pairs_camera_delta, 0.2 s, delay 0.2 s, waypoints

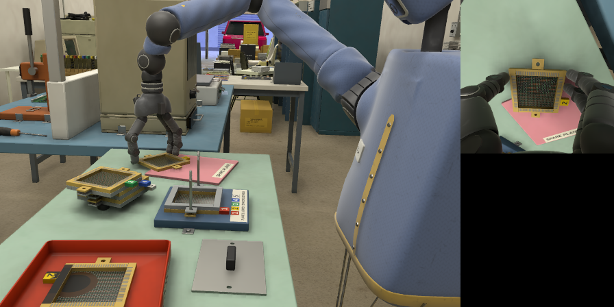R -222 -3 1193, -2 96 29, 71 -19 68, 108, tips 0 -66 177, 15 65 178, -15 65 178. Base. Camera 379, 3 -96 -29

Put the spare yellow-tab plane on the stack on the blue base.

position x=-10 y=+5 z=-14 rotation rx=+0.9 ry=-26.5 rz=-7.5 grip=-2 thumb thumb_x=+0 thumb_y=+2 thumb_z=+0 index index_x=+0 index_y=-1 index_z=+0 middle middle_x=+0 middle_y=-1 middle_z=+0 | base forward=+0 left=+1 turn_left=+0.1
